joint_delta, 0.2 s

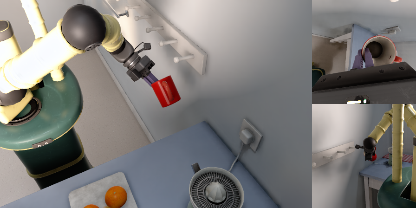R joints -46 52 65 129 70 -81 57, 169 476 202, 58 47 -67, 61 30 73, 8. Torso joints 808. Camera 813 166 831, -64 30 -71, 45 89 -3

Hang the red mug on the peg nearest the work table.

R465485490520492485457492
